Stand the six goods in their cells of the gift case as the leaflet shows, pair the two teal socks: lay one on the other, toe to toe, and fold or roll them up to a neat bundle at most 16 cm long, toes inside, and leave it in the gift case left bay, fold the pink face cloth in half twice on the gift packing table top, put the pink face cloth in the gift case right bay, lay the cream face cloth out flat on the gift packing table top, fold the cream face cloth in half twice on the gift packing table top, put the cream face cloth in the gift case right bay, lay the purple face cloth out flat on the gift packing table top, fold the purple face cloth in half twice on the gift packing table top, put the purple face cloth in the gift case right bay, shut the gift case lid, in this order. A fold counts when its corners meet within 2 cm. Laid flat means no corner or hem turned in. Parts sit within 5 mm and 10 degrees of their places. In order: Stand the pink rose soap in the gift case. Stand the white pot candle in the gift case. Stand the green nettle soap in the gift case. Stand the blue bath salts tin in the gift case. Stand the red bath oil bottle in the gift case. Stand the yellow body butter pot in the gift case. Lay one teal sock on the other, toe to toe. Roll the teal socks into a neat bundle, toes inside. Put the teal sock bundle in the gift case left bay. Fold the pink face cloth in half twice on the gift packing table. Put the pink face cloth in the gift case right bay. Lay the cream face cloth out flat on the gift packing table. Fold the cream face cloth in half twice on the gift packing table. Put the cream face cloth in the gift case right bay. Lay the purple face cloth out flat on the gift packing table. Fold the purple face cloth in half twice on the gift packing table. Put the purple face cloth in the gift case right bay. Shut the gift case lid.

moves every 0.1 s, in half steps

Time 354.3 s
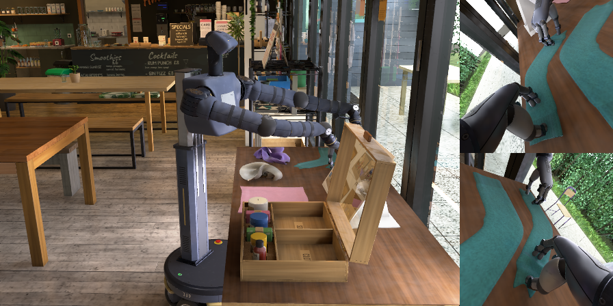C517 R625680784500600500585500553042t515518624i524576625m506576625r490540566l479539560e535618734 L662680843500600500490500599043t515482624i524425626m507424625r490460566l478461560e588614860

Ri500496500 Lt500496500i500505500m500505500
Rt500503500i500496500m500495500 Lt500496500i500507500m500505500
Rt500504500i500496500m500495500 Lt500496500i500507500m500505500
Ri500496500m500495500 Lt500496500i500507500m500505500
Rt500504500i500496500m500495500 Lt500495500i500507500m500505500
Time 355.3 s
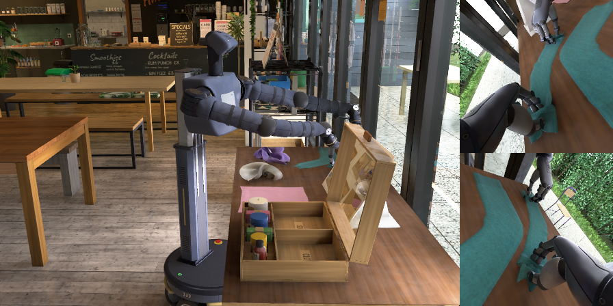C517 R625680784500600500585500553021t515528624i524565626m506563626r490540566l479539560e535618734 L662680843500600500490500599016t515471625i524441626m507440626r490460566l478461560e588614860

Rt500504500i499494500m500494500 Lt500494500i499507500m500506500
Rt499504500i500494500m500494500 Lt500494500i500509499m500506500
Rt499504500i500493499m500494499 Lt500494499i500509498m500506499
Rt500504500i500492499m500494499 Lt500493499i499509497m500507499
Rt500505500i500492499m500494499 Lt500493499i499505498m499507499
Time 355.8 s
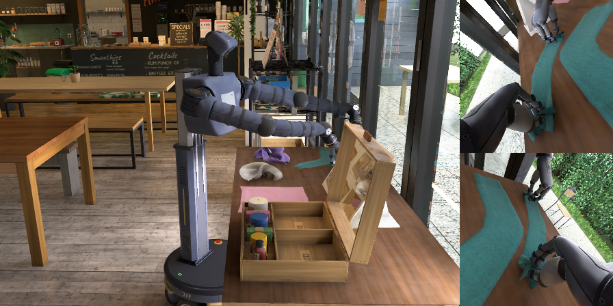C517 R625680784500600500585500553009t515533624i524559626m507557626r490540566l479539560e535618734 L662680843500600500490500599004t515466625i525448626m507446626r490460566l478461560e588614860

Rt500505500m500494500 Lt500498499i499502499m499507499
Rt500505500i499494500m500494500 Lt501493498i498504499m499504498l501500499
R502504500t500506499i499494499m499493499 Lt501488497i498507498m499505497r500500497l501500498
Rt500507500i499493499m499498499 Lt501485496i497508497m499506496l501500497
Rt500508499 Lr500500497
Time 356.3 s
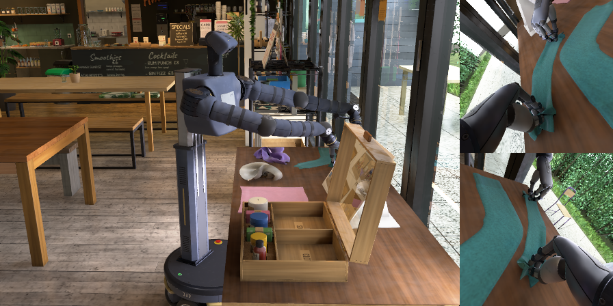C517 R625680784500600500584500554000t515536625i524551626m507552627r490540566l479539560e535618735 L662680843500600500490500599001t515465625i525450626m506449626r490460565l479461559e588614860

Rt500508498m500495498l500500499 Li497507497r500500497l501500497
Rt501511496i498495499m500492497r500501498l500500498 Lr500500497
Rt501514495i498494498m499490496r500500497l500500497 Ll500500498
Rt501514495 Lr500500497l500500498
Rr500500497l501500497 Lt502486496l500500498
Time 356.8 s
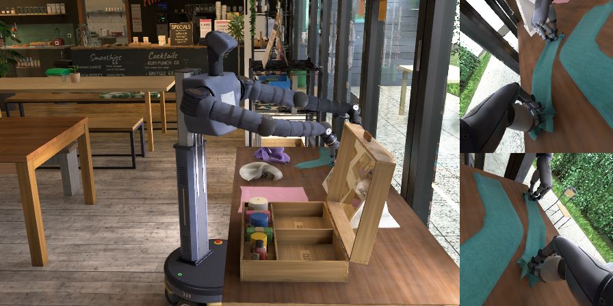C517 R625680784500600500584500554000t515539625i523547625m506552626r490540563l479539557e535618735 L662680843500600500490500599000t514464625i524449626m506449626r490460560l479461555e588614860

Rr500500497 Lr500499497l500499498
Ri499497499l501501498 Ll500499498
Rr500500497l500500498 Lr500499498
Rl500500498 Lr500499498l500499499
Rr500501497l500500498 Ll500499499
Rt502515494i499496498m499490495l500501498 L500504502t502484495i498509497m499508496r499498499
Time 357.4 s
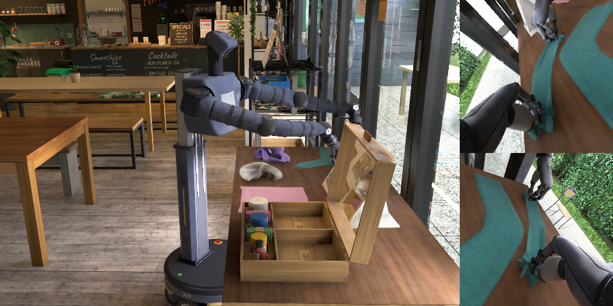C517 R625680784500600500584500554000t514540625i523546624m506552627r491540559l479540553e535618735 L662680843500600500490500599000t515464625i524449626m506448626r490459556l478459552e588614860

R501500498t503522491i497493497m499486493 L500498500t503477491i497513495m499512494
R504492499t503523490i497492496m499485492r499501499l500501499 L500492500t503475489i496514494m499513493
R504480501l500501499 L501480498
R505470503t504522490i498490496r499501499 L501468496t503474490m498513493
R505462503r500501499l500501499 L500458492t503474490
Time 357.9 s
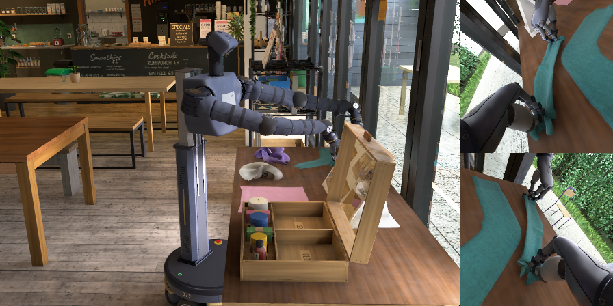C517 R625677784500600500585500553000t514542624i523547625m506551627r490541557l478541552e536616734 L663677843500600500490500599000t515463625i524451625m507449626r490457556l478459551e587614866

R505458505r500502499 L498454492
R506456507i495492496e509470502 L497452488
R505456505 L495454489
R495458503 L484458487
R484460502 L474464486e480492550
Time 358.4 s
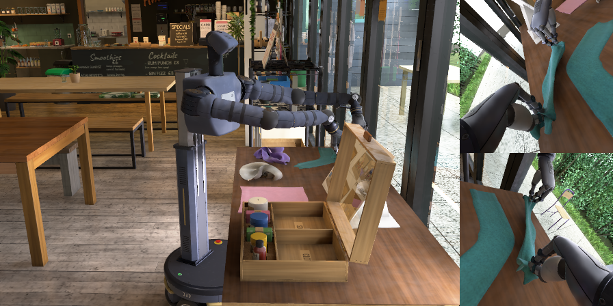C517 R626665785500600500585500553000t515543624i523547625m506551627r490543556l478542551e537610733 L661664840500600500490500599000t515463625i524451625m508449626r490457556l478459551e585612873

R474466496 L464472486
R466472496 L459476485
R464476495 L459478485
R462476495 L459478483
R462478495 L459478485
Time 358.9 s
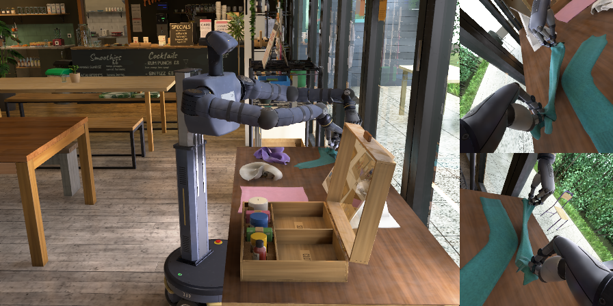C517 R618657784500600500585500553000t515543624i523547625m506551627r490543556l478542551e535607721 L651657836500600500490500599000t515463625i524451625m508449626r490457556l478459551e578610887

R464478495 L459478485
R468480496 L464482486
R474484496 L470486489
R483490498 L482490494
R489494499 L489494497
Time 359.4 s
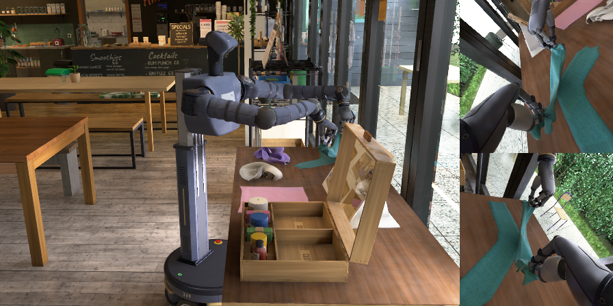C517 R610652783500600500585500553000t515543624i523547625m506551627r490543556l478542551e533605713 L642652833500600500490500599000t515463625i524451625m508449626r490457556l478459551e574608893

R494496500
L498498499
hold
hold
hold
hold
R500500500 L500500500
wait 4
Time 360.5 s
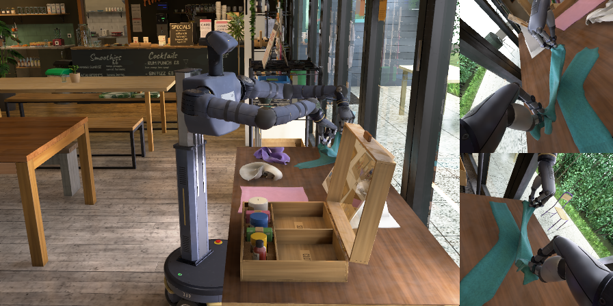C517 R609652783500600500585500553000t515543624i523547625m506551627r490543556l478542551e533605713 L641652832500600500490500599000t515463625i524451625m508449626r490457556l478459551e573608894

R498504500 L498504500
R495508503e500498498 L495508503
R491514504e500502498 L491514504
R489518505e497506497 L489518507
R487524507 L487524507
